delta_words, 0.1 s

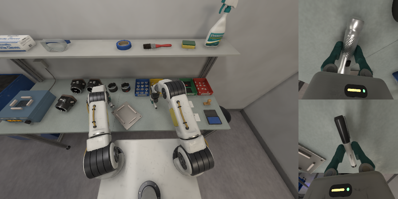R 46 751 520, -2 100 8, 96 0 27, 15. L -402 783 563, -11 98 14, 78 0 63, 26. Camera 828, 0 81 59, 100 0 0

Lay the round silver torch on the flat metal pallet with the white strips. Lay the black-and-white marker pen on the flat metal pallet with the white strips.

R left 55 near 18 ccw 7 close 15 L right 2 up 12 near 2 ccw 2 close 9
